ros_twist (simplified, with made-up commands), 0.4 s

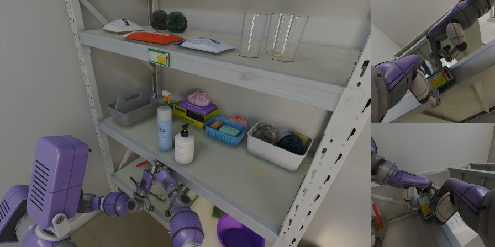R 619 -42 932, 70 59 -41, -23 73 64, 0, tips 21 44 80, 17 48 124, 6 44 75, -10 40 66. L 644 2 924, 99 0 14, 14 -1 -99, 29, tips 16 -17 107, 16 -76 107, 6 -45 62, -11 -43 56. Camera 105 -577 1661, 67 54 -51, 64 -77 3

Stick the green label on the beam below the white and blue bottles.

right_twist: {linear: {x: 0.020, y: -0.001, z: 0.000}, angular: {x: 0.00, y: 0.00, z: 0.00}}
right_gripper: {position: 0.000}
right_thumb: {thumb_x: 0.000, thumb_y: 0.000, thumb_z: 0.000}
right_index: {index_x: 0.000, index_y: 0.000, index_z: 0.000}
right_middle: {middle_x: 0.000, middle_y: 0.000, middle_z: 0.000}
right_ring: {ring_x: 0.000, ring_y: 0.000, ring_z: 0.000}
left_twist: {linear: {x: 0.009, y: -0.001, z: -0.002}, angular: {x: 0.06, y: 0.01, z: -0.09}}
left_gripper: {position: 0.014}
left_thumb: {thumb_x: 0.000, thumb_y: 0.000, thumb_z: 0.000}
left_index: {index_x: 0.000, index_y: 0.000, index_z: 0.000}
left_middle: {middle_x: 0.000, middle_y: 0.000, middle_z: 0.000}
left_ring: {ring_x: 0.000, ring_y: 0.000, ring_z: 0.000}
